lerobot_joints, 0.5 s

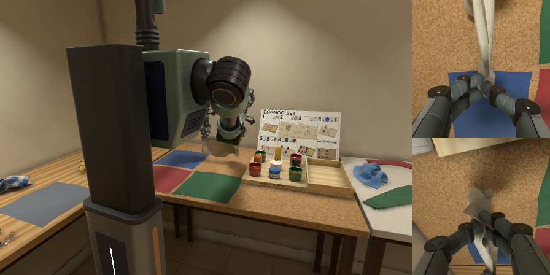R joints 44 -15 70 3 -106 -168, 633 -55 157, 11 26 -96, -99 3 -11, 0, tips 0 -7 147, 12 5 149, -12 5 147. L joints 47 -12 68 -3 -112 7, 631 119 156, 5 -10 -99, -100 0 -5, 0, tips 0 8 146, 12 -5 148, -12 -5 146. Torso joints 726. Base. Camera -524 -468 510, 86 43 -28, 44 -90 -2
{"right_j1.pos": 44.4, "right_j2.pos": -15.5, "right_j3.pos": 70.3, "right_j4.pos": 2.9, "right_j5.pos": -106.4, "right_j6.pos": -167.9, "right_grip.pos": 0, "right_thumb_x.pos": 0.0, "right_thumb_y.pos": -7.2, "right_thumb_z.pos": 146.9, "right_index_x.pos": 11.5, "right_index_y.pos": 4.8, "right_index_z.pos": 148.6, "right_middle_x.pos": -11.5, "right_middle_y.pos": 5.2, "right_middle_z.pos": 147.2, "left_j1.pos": 46.9, "left_j2.pos": -11.7, "left_j3.pos": 68.1, "left_j4.pos": -2.7, "left_j5.pos": -111.9, "left_j6.pos": 7.3, "left_grip.pos": 0, "left_thumb_x.pos": 0.0, "left_thumb_y.pos": 8.3, "left_thumb_z.pos": 146.3, "left_index_x.pos": 11.5, "left_index_y.pos": -4.7, "left_index_z.pos": 147.6, "left_middle_x.pos": -11.5, "left_middle_y.pos": -4.7, "left_middle_z.pos": 146.2, "t1.pos": 726.2, "forward.pos": 0.0, "left.pos": 0.0, "turn_left.pos": 0.0}

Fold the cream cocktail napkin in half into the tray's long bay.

{"right_j1.pos": 46.5, "right_j2.pos": -15.5, "right_j3.pos": 65.2, "right_j4.pos": 4.2, "right_j5.pos": -107.3, "right_j6.pos": -162.5, "right_grip.pos": 0, "right_thumb_x.pos": 0.0, "right_thumb_y.pos": 5.7, "right_thumb_z.pos": 141.0, "right_index_x.pos": 11.5, "right_index_y.pos": -7.1, "right_index_z.pos": 143.4, "right_middle_x.pos": -11.5, "right_middle_y.pos": -2.0, "right_middle_z.pos": 143.9, "left_j1.pos": 47.6, "left_j2.pos": -10.9, "left_j3.pos": 65.8, "left_j4.pos": -2.9, "left_j5.pos": -111.0, "left_j6.pos": 2.5, "left_grip.pos": 0, "left_thumb_x.pos": 0.0, "left_thumb_y.pos": -1.1, "left_thumb_z.pos": 142.4, "left_index_x.pos": 11.5, "left_index_y.pos": 3.8, "left_index_z.pos": 144.2, "left_middle_x.pos": -11.5, "left_middle_y.pos": 1.1, "left_middle_z.pos": 143.6, "t1.pos": 726.2, "forward.pos": -0.1, "left.pos": 0.0, "turn_left.pos": 0.0}
